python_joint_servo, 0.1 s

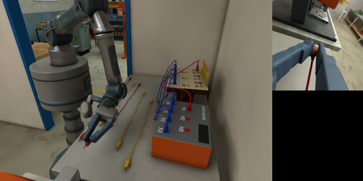R joints 43 62 106 -104 64 -21, 306 -548 80, -37 -85 -38, -93 34 14, 11. Torso joints 310. Base. Camera 502 -1032 532, -2 89 -46, 100 1 -2
arm.servo_j([0.742, 1.079, 1.846, -1.813, 1.126, -0.373])
arm.gripper.move(0.011)
torso.move(0.310)
base.move(0.000, 0.000, 0.000)

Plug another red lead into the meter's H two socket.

arm.servo_j([0.699, 0.981, 1.744, -1.499, 1.135, -0.563])
arm.gripper.move(0.000)
